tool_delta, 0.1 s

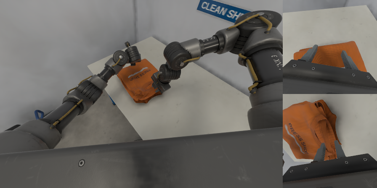R 89 518 367, -16 95 26, 51 31 -80, 30. L -72 507 610, -12 75 65, 98 0 18, 78. Base. Head -5 58. Camera 655, 0 85 53, 100 0 0

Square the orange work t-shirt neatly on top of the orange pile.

R500500501500500500500 L495500506 B500500500
